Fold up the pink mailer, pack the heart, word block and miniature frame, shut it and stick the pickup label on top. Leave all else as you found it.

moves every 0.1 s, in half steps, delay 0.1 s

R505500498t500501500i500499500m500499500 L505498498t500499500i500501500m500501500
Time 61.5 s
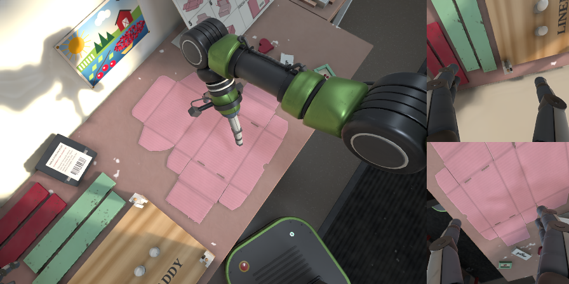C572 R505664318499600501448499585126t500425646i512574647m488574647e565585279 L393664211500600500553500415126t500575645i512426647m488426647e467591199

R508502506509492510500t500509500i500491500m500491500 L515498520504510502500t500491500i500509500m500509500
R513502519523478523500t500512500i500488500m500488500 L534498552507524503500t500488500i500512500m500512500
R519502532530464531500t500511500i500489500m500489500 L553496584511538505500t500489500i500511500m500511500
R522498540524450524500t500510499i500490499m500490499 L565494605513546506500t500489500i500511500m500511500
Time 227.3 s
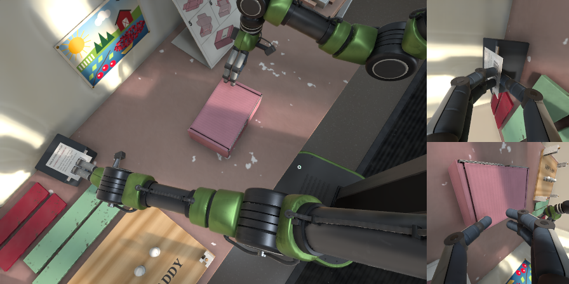C572 R513676356467574442464433435023t500482646i512521646m488521646e608636344 L404688290416538538534593485000t500508646i512490647m488491648e529624250

Rt500506499i500495500m500495500 L513464495t500497499i500501500m500503499
Rt500506500i500495500m500495500 L521448492t500494497i500503498m500506498
Ri500495500m500495500 L532428488t500491496i500504497m500508497
Rt500504500i500495500m500495500 L537412486t500491496i500506497m500508497
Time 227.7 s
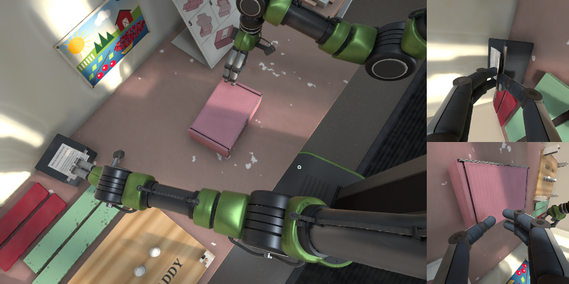C572 R512676356467574442464433435010t500489645i512516646m488516647e608636344 L405683289416538538534593485000t500507646i512492647m488492647e532626249

Rt500505500i500495500m500495500 L534404487
Rt500505500i500495500m500495500 L529406489
Ri500495500m500495500 L521432492
Ri500495500m500495500 L513462495i500507497
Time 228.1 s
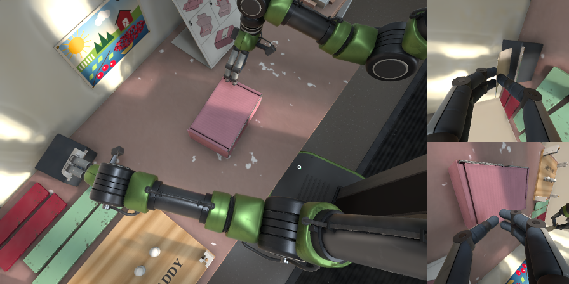C572 R513676356467574442464433435000t500494646i512510647m488511647e608636344 L410668287416538538534593484000t500506645i512492646m488493647e539629247

Ri500495500m500495500
Rt500502499i500499499m500499499
Rt500505498i500497499m500497499
Rt500508496i500495497m500495497
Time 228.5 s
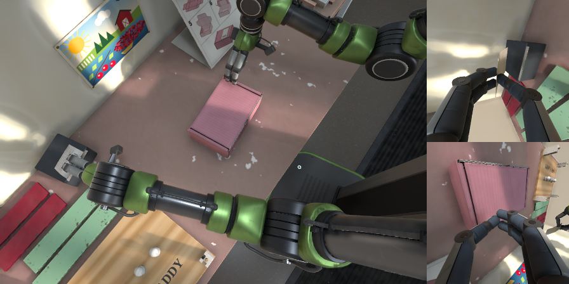C572 R513676356467574442464433435000t500495645i512506646m488507646e608636344 L411665287416538538534593485000t500506645i512492646m488493647e540630246

Rt500508496i500494498m500494498
Rt500501499i500499499m500499499 L511500505
Ri500499500m500499500 L548502521500502500500
L591502542502504501500
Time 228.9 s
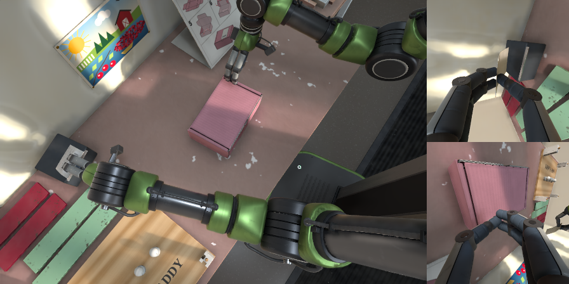C572 R513676356467574442464433435000t500497644i512506646m488506646e608636344 L412665287416538538534593485000t500506645i512492646m488493647e540630246

L625504559501504503500
L639502566501504503500
L646502566501504503500
L646504566501506503500
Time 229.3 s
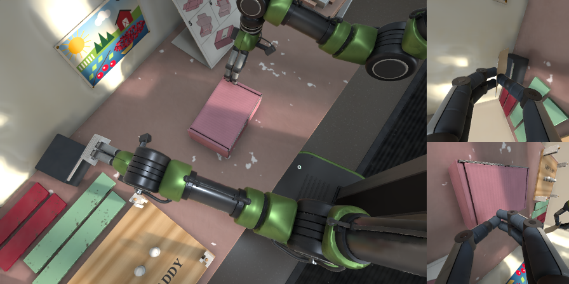C572 R513676356467574442464433435000t500496644i512506646m488506646e608636344 L430665296416537540533593484000t500506645i512492646m488493647e554635246

L644504565
L644504565501506503500
L646504566
L648504565501506503500
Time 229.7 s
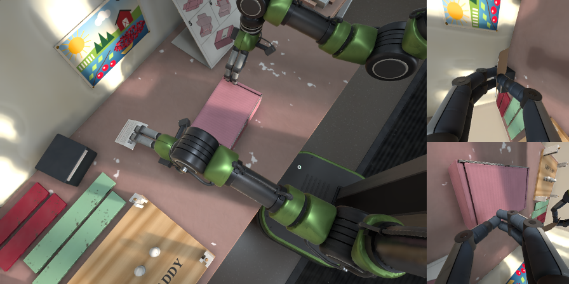C572 R513676356467574442464433435000t500496644i512506646m488506646e608636344 L453666307417536542532593484000t500506645i512492646m488493647e570638241

L648504565
L647504564501506503500
L646506566
L648508565502504501500
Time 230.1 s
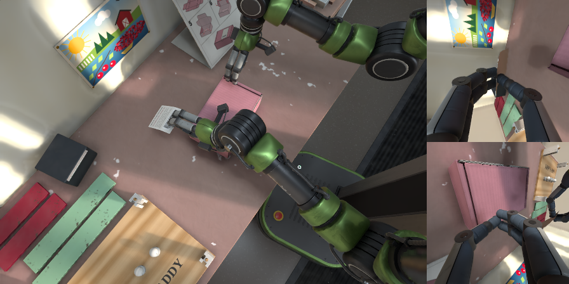C572 R513676356467574442464433435000t500496644i512506646m488506646e608636344 L477666317417535544531594484000t500506645i512492646m488493647e581638234

L648508565502504501500
L648512565
L650514566500506500500
R503502499 L644520561t500493497m500508497
